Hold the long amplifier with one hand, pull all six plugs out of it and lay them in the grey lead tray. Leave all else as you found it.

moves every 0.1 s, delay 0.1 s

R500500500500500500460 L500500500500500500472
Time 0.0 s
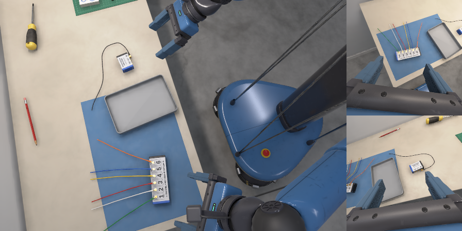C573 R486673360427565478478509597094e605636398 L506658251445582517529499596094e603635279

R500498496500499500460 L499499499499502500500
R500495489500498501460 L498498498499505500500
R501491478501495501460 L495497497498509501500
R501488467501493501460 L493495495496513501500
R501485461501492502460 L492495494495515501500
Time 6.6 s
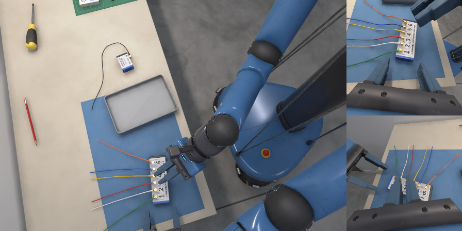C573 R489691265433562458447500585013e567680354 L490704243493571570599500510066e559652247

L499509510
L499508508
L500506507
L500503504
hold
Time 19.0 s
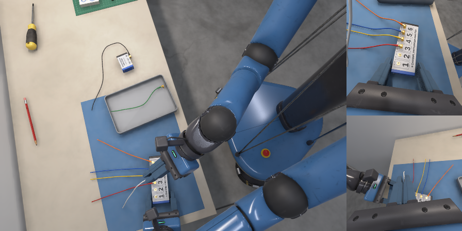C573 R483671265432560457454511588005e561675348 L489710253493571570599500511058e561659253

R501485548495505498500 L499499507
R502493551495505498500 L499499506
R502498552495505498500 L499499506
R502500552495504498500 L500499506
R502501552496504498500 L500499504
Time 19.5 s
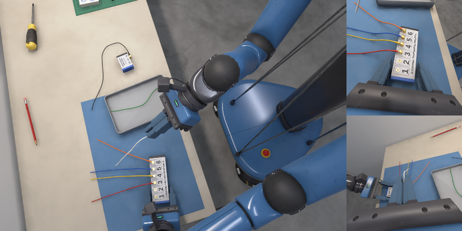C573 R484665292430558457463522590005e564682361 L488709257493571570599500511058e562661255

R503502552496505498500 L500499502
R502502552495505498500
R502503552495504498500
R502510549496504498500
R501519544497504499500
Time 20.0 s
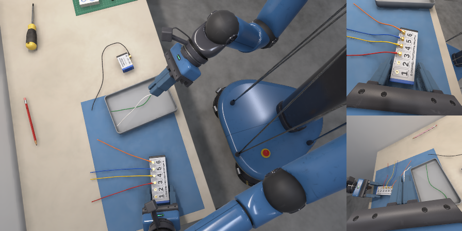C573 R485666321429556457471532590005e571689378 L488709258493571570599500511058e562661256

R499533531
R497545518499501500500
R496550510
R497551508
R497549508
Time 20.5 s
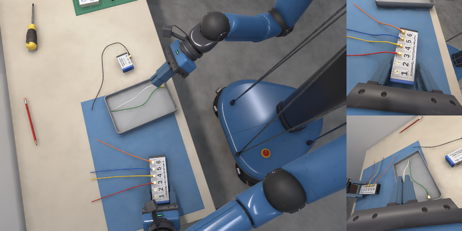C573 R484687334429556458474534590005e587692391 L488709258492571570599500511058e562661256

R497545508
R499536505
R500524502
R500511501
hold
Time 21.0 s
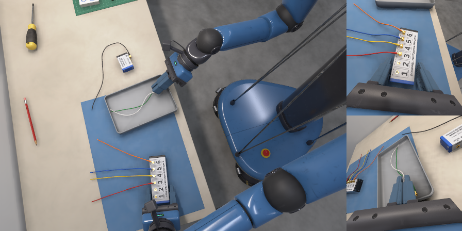C573 R483707336428556458474534590005e595692395 L488709258493571570599500511058e562661256

hold
R500500500
R500500500500500500513 L500500500500500500460
L500500500500500500460
L500499500500500500460
L500499500500500500460
L500499500500500500490
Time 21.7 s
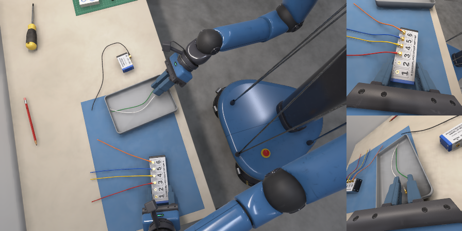C573 R483707336428556458474534590018e595692395 L488709258493571570599500511050e562661256

L500499500500500500490
L500499500500500500490
hold
R500498500
R500487499
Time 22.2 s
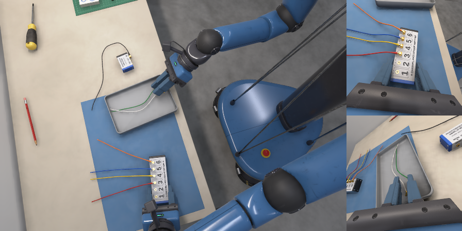C573 R483707336428556458474534590018e595692395 L488709258493571570599500511050e562661256

R500474496501499500500
R500469484502498501500
R500470469504496501500 L500500500
R499481457505494502500 L500501500
R499493451506493502500 L500502500499500500500
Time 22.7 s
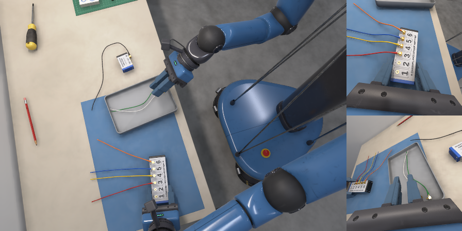C573 R483695329429556457470531590018e588692392 L488709258493571570599500511050e562661256

R499499448506493502500 L500503500
R499500448506493503500 L500504500498500500500
R499500448506493503500
R499500448506493503500
R499500448506493502500
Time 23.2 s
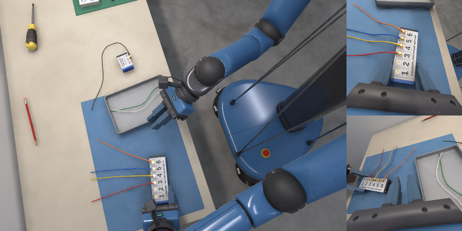C573 R482693301432558455458518589018e575690378 L488709258493571570599500511050e562661256

R499500448506493502500
R499499448506493503500
R499500449507493503500
R499504452506493502500
R499510458505494502500
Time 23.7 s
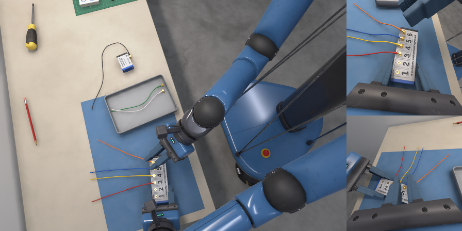C573 R482693272435560454446505584018e566682360 L488709258493571570599500511050e562661256

R499518476
R500524492
R500522500500499500500
R499515501
R499507501
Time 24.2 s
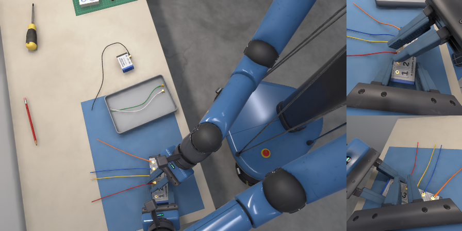C573 R482702260436561454441500581018e563678353 L488709258493571570599500511050e562661256

hold
hold
R500501500500500499482
hold
R499500500500500500500
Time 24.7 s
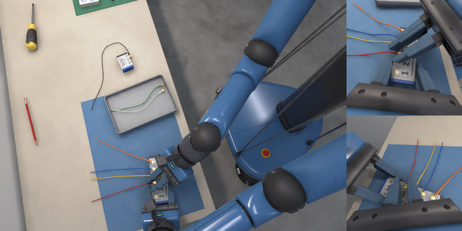C573 R482704261437562453441500581018e564678353 L488709258493571570599500511050e562661256

hold
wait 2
R499498499
R499489499
R499480499
R500481499
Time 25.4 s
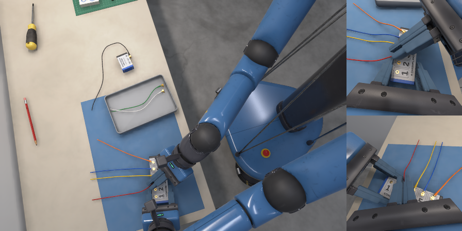C573 R482704261437562454441500581005e563678353 L488709258493571570599500510050e562661256

R501496500
hold
hold
R500486502499501500500 L501502500500500500510
R500470504498502499500 L501500500501500500508
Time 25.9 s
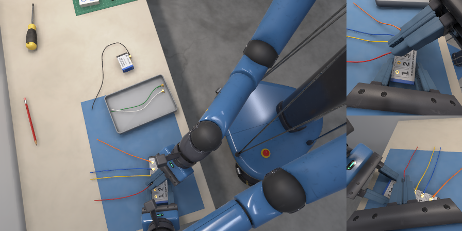C573 R482698261436561453441500581005e563678353 L488709258493571570599500511050e562661256

R500458507497503498500
R500451511496504498500
R501451519496505498500 L501499501
R501455529495505498500
R501465539495505498500 L500499504
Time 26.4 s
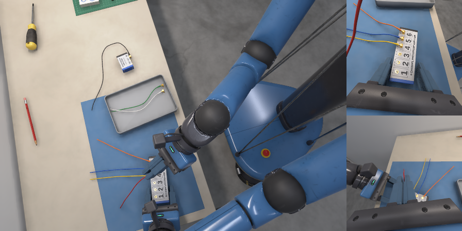C573 R482674268435560453447508584005e561677352 L489709258493571570599500511058e562661256

R501476547495505497500 L499499506
R501488552495505497500 L499500507
R502496555495505498500 L499500507
R502499556495505498500 L499500508
R502501556496505498500 L500499507
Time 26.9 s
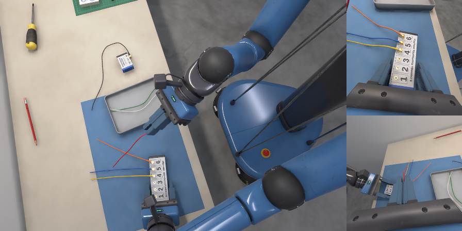C573 R483665295433558453455519587005e563683363 L488709261493571570599500511058e562662258

R502502555496505498500 L500500504
R502502555496505498500
R502505554496504498500 L500499500
R502512551496504498500
R501529536497503498500
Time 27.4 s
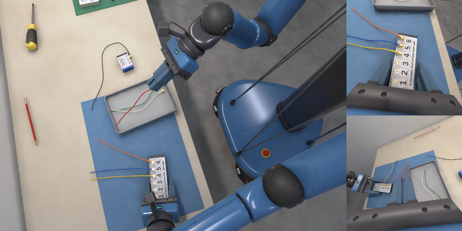C573 R485666324432557454463528589005e571689380 L488709262493571570599500510058e563663259

R500545520499502499500
R500552509
R500554503
R500553501 L500500500
R500550501
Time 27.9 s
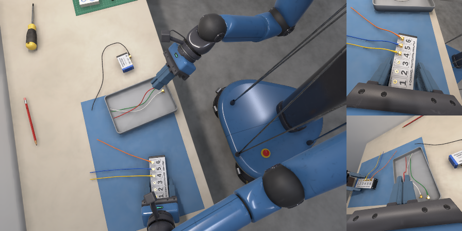C573 R484692332432557454465530589005e588692392 L488709262493571570599500511058e563663259

R500539501
R500526501
R501513501
hold
hold
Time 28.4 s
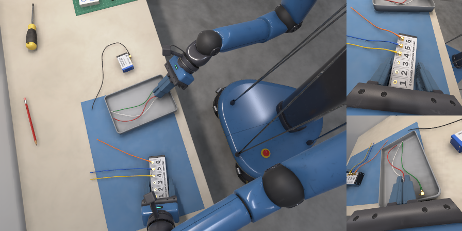C573 R485707333431557454465530589005e594692395 L488709262493571570599500511058e563663259

hold
R500500500500500500518 L500500500500500500460
L500500500500500500460
L500500500500500500460
hold
L500499500500500500460
L501499500500500500490
R500499500 L500499500500500500490
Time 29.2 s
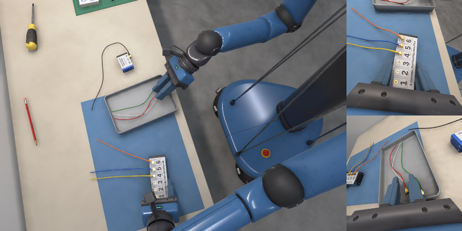C573 R485707333432557454466530589023e594692395 L488709262493571570599500511050e563663259

L500499500500500500490
R500492499
R500479499
R500470490501499501500
R499469474503497501500
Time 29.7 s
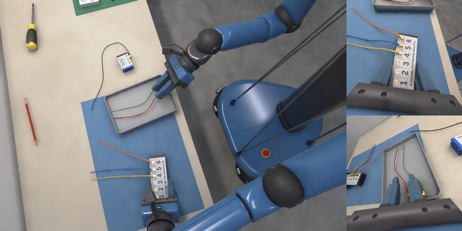C573 R484703333431557454466530589023e593692394 L488709262493571570599500511050e563663259

R498477460505495502500 L500500500
R497489451506494503500 L500501500
R497497447506493503500 L500502500499500500500
R498499447506493503500 L500503500498500500500
R498500447506493502500 L500504500
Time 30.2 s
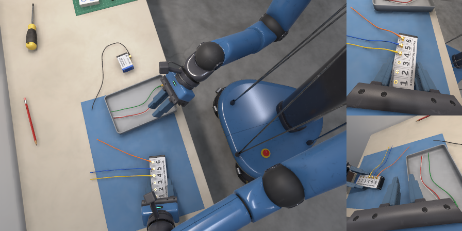C573 R483693311433558453456520588023e579691384 L488709263493571570599500511050e563663259

R497500447506493502500
R497500447506493503500
R497500446506493503500
R497502448506493503500
R497505451506493503500
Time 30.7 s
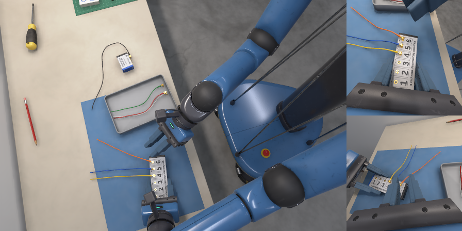C573 R482693281436560452445507583023e568685366 L488709263493571570599500511050e563663259

R498513463504495502500
R499522482
R500525496500499500500
R499520501
R499512501500500500500
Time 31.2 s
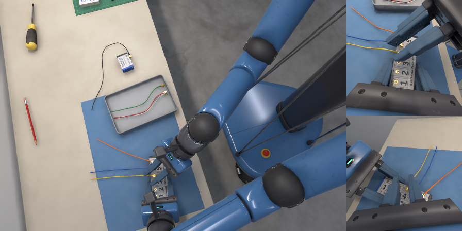C573 R481701265438561452439500579023e564680357 L488709263493571570599500511050e563663259

hold
hold
hold
R499500501500500500477
hold
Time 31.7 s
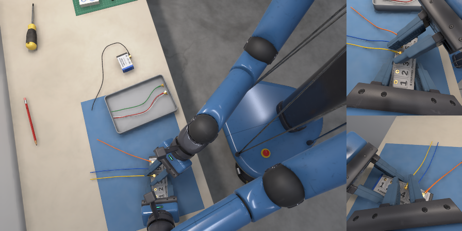C573 R481704265438561452439500579023e564681357 L488709263493571570599500511050e563663259

hold
hold
R500501499
hold
R499495500
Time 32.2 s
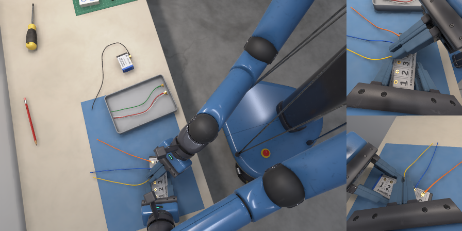C573 R481704266438561452439500579005e564681358 L488709263493571570599500511050e563663259

R499485500
R499480499
R500485500 L501504500
hold
hold
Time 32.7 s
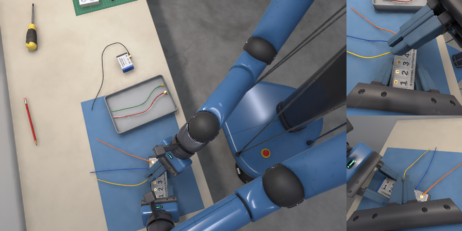C573 R481699266438561452439500579005e564680357 L488709263493571570599500510050e562663259

hold
hold
R500487501499501499500
R500472503498502499500
R500459505497503499500
R500453509497504498500
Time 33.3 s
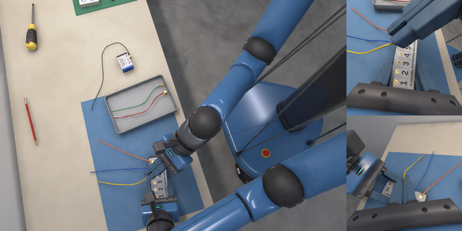C573 R481691267437561452440502580005e563680356 L488709263493571570599500510050e562663259

R500452517496505498500
R500456526496506498500
R501465535495506498500
R502475543495507497500
R502486549495507497500
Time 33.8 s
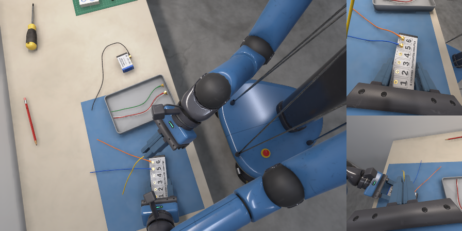C573 R482668281435559453449512585005e561679357 L488709263493571570599500510050e562663259

R502493551495506498500
R503499552496505498500
R503501553496505498500
R502502553496506498500
R502503552496506498500
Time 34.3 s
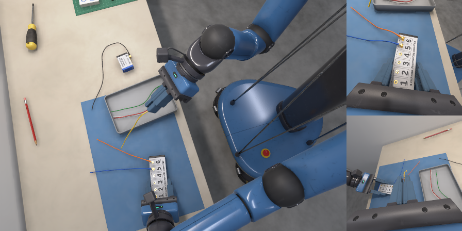C573 R484664309432557454459522589005e566686371 L488709263493571570599500510050e562663259

R503508550496505498500
R503517545496505498500
R502532528
R501546511499502499500
R501552501
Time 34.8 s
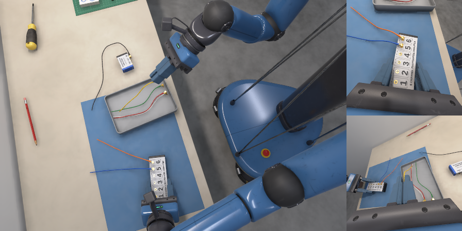C573 R485675331430557456467529590005e579691386 L488709263493571570599500510050e562663259

R501552498
R501551498
R501547498
R501537498
R501525499
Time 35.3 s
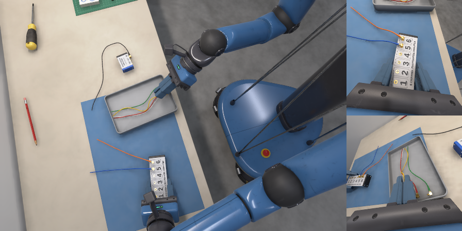C573 R486702330430557456467529590005e592692394 L488709263493571570599500510050e562663259

R500512500
R500503500
hold
hold
hold
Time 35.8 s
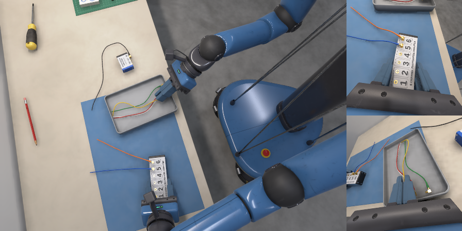C573 R486707330430557456467529590005e594692395 L488709263493571570599500510050e562663259

R499500500500500500520
hold
hold
R500500499
hold
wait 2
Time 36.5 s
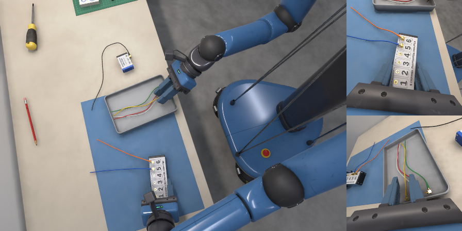C573 R486707330430557456467529590025e594692395 L488709263493571570599500510050e562663259

hold
hold
hold
R500493500
R500482499
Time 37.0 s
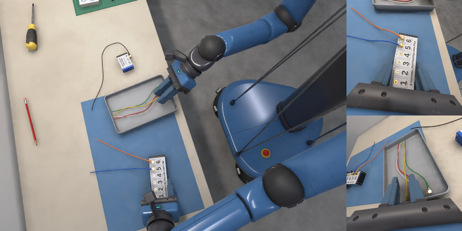C573 R486707330430557456467529590025e594692395 L488709263493571570599500510050e562663259

R499473492501499501500
R498469479503497501500
R496475466505495501500
R495488457506494502500
R496497452506494503500
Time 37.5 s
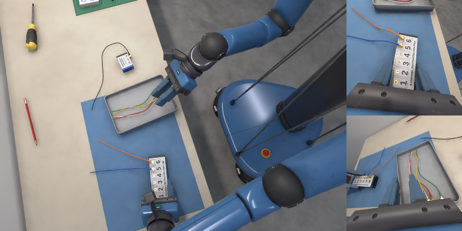C573 R485694321431558456463525590025e585692389 L488709263493571570599500510050e562663259

R496499451506493503500
R496499450507493503500
R495500451507493503500
R495500451506493502500
R496499451506493502500
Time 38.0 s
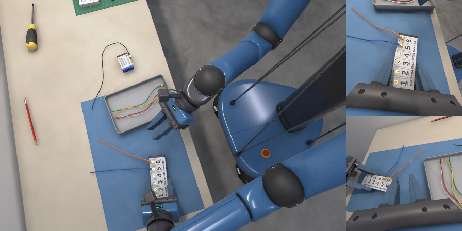C573 R483693294433559455451511587025e573688374 L488709263493571570599500510050e563663259

R496503454506494502500
R497509459505494502500
R498515472503495502500
R498522488
R499522498
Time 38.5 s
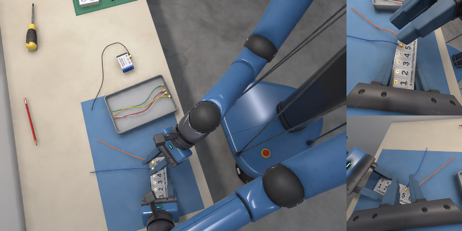C573 R481697271436561454442500581025e565682360 L488709263493571570599500510050e563663259

R500517501500500500500
R500510501
R500504500
hold
hold
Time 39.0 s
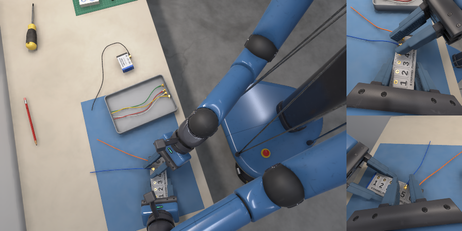C573 R480704271436561454441500581025e566682360 L488709263493571570599500510050e563663259

R500500500500500500475
hold
hold
hold
hold
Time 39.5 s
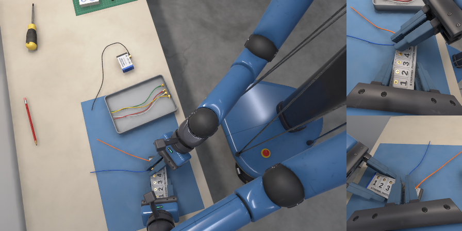C573 R481704271436561454441500581006e566682361 L488709263493571570599500510050e562663259

hold
R499500500
R499492500
R499482500
R499480499
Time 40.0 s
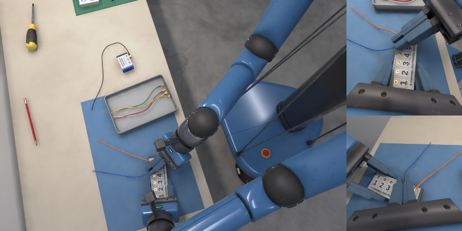C573 R481704271436562454441500581005e566682360 L488709263493571570599500510050e563663259

R501491500
hold
hold
hold
hold
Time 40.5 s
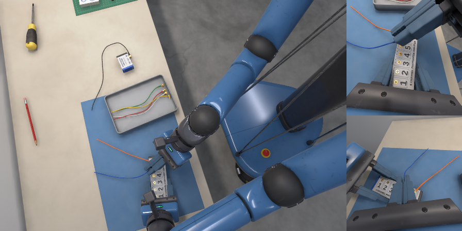C573 R481699271436561454441500581005e565682360 L488709263493572569599500511050e563663259

R499486502499501499500
R500470504498502499500
R500457506497504499500
R500451510496505498500
R501451519495505497500
